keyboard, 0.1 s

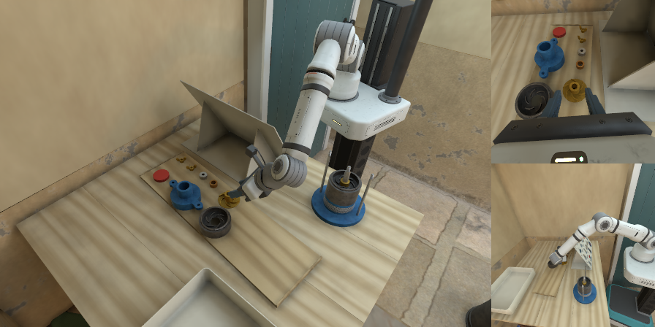R -23 689 642, -58 71 39, 56 0 83, 46. Base. Camera 778, 0 67 74, 100 0 0

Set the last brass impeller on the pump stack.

> a7 f6 w5 e2
